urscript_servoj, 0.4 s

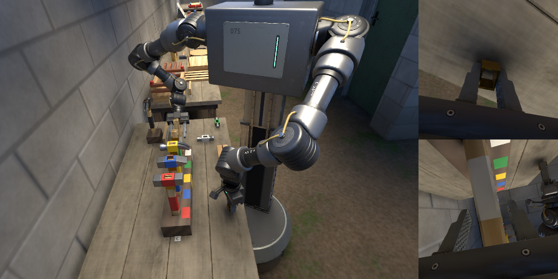R joints -15 71 -97 118 65 8 28, 166 -344 175, 75 43 -50, -50 87 0, 52. L joints 62 -5 -126 82 -53 -24 -45, 341 14 26, 0 0 -100, -68 -73 0, 22. Torso joints 873. Base. Camera 891 236 818, -70 -39 -59, -46 89 -5
servoj([-0.2677, 1.2404, -1.6873, 2.0593, 1.1328, 0.1352, 0.4960]) # right
rq_move(134) # right
servoj([1.0754, -0.0816, -2.1934, 1.4294, -0.9303, -0.4147, -0.7900]) # left
rq_move(203) # left
set_torso([0.873])
set_base([0.000, 0.000, 0.0000])

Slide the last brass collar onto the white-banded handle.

servoj([-0.3122, 1.2576, -1.7020, 2.0719, 1.1733, 0.1735, 0.4814]) # right
servoj([1.2334, -0.0348, -2.0885, 1.6729, -1.0959, -0.3866, -0.6197]) # left
rq_move(255) # left
